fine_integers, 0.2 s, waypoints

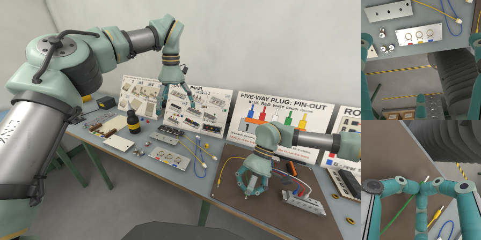R 386 -216 33, -46 27 -85, 8 96 26, 3, tips 0 -11 133, 6 4 132, -9 6 133. L 577 81 295, 0 0 -100, 0 -100 0, 142, tips 0 82 147, 71 -41 147, -71 -41 147. Base. Camera 115 7 517, 84 8 -54, 9 -100 0
38556,-21649,3282,-207,-26319,-3805,305,0,-1097,13271,592,357,13167,-871,619,13292,57681,8105,29481,-31396,-4,31,14210,0,8201,14657,7109,-4105,14653,-7108,-4106,14653,0,0,0

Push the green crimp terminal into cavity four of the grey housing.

38556,-21649,5282,2146,-26913,-4580,0,0,-709,12978,561,384,13187,-556,176,13003,57738,8118,29456,-31396,-6,30,14210,0,8201,14657,7109,-4105,14653,-7108,-4106,14653,61,6,1
